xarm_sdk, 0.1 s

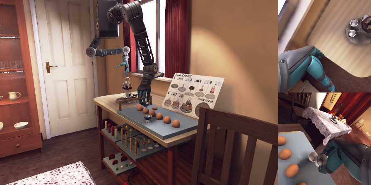R 123 -629 135, -1 -1 -100, -70 -71 1, 42, tips 15 18 124, 24 76 125, 6 75 125, -10 41 60. L 143 242 243, -70 11 -71, -71 5 70, 96, tips 15 12 123, 21 -106 124, 4 -106 125, -13 -107 122. Base. Camera -224 -1690 436, 27 94 -21, 96 -28 -1
right.set_servo_cartesian([122.5, -628.6, 135.4, 179.4, -0.1, -44.8])
right.set_gripper_position(376)
right.move_thumb(15.3, 18.2, 124.4)
right.move_index(23.8, 76.3, 125.5)
right.move_middle(6.1, 75.1, 125.2)
right.move_ring(-9.7, 41.4, 59.8)
left.set_servo_cartesian([143.0, 241.6, 242.8, 135.3, 2.2, -96.4])
left.set_gripper_position(850)
left.move_thumb(15.1, 12.0, 123.1)
left.move_index(21.1, -105.7, 124.2)
left.move_middle(4.0, -106.2, 125.3)
left.move_ring(-12.5, -106.9, 121.6)
base.move(0.0, 0.0, 0.0)

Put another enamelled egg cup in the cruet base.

right.set_servo_cartesian([109.7, -572.8, 141.4, 179.4, -0.1, -45.3])
right.set_gripper_position(247)
right.move_thumb(15.0, 23.4, 123.3)
right.move_index(23.0, 72.5, 124.9)
right.move_middle(6.1, 72.6, 124.3)
right.move_ring(-9.7, 41.5, 59.8)
left.set_servo_cartesian([143.1, 241.5, 242.8, 135.4, 2.2, -96.4])
left.move_thumb(15.0, 11.9, 123.1)
left.move_index(21.1, -105.6, 124.2)
left.move_ring(-12.6, -106.9, 121.5)
